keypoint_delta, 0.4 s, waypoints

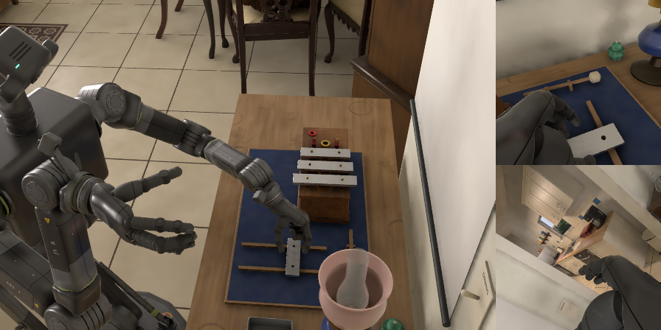R -130 604 570, 97 -2 22, 23 8 -97, 96, tips 15 -12 123, 21 106 124, 4 106 125, -13 107 122, -28 104 102. L 68 1173 921, -5 88 -47, -99 0 10, 28, tips 15 -17 124, 15 -77 126, 6 -43 74, -10 -41 66, -21 -39 60. Base. Camera 1233, -3 68 73, 100 5 0

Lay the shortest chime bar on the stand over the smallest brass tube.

R500500500501500500501500500 L500526500496500502505500501t500500500i500500500m499500499r500500500l500500500 B500500500
